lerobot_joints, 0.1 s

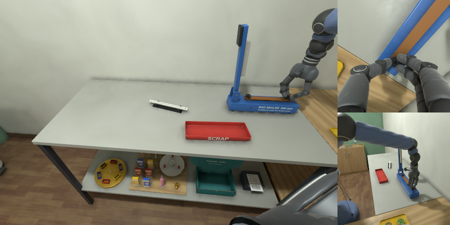R joints -1 115 -23 86 -67 26 83, 494 -929 104, 0 0 -100, 100 7 0, 11, tips 0 -16 176, 15 17 177, -15 17 178. Torso joints 564. Camera 129 -45 589, 69 -32 -65, -42 -91 -1
{"j1.pos": -1.3, "j2.pos": 114.7, "j3.pos": -23.0, "j4.pos": 86.0, "j5.pos": -67.0, "j6.pos": 26.0, "j7.pos": 82.8, "grip.pos": 7, "thumb_x.pos": 0.0, "thumb_y.pos": -16.3, "thumb_z.pos": 176.4, "index_x.pos": 15.2, "index_y.pos": 16.8, "index_z.pos": 177.3, "middle_x.pos": -15.2, "middle_y.pos": 17.0, "middle_z.pos": 178.2, "t1.pos": 564.0}

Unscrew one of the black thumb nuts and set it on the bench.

{"j1.pos": -3.7, "j2.pos": 117.9, "j3.pos": -25.6, "j4.pos": 86.9, "j5.pos": -61.0, "j6.pos": 29.0, "j7.pos": 59.4, "grip.pos": 0, "thumb_x.pos": 0.0, "thumb_y.pos": -12.3, "thumb_z.pos": 175.4, "index_x.pos": 15.2, "index_y.pos": 14.1, "index_z.pos": 176.5, "middle_x.pos": -15.2, "middle_y.pos": 13.1, "middle_z.pos": 177.2, "t1.pos": 563.9}
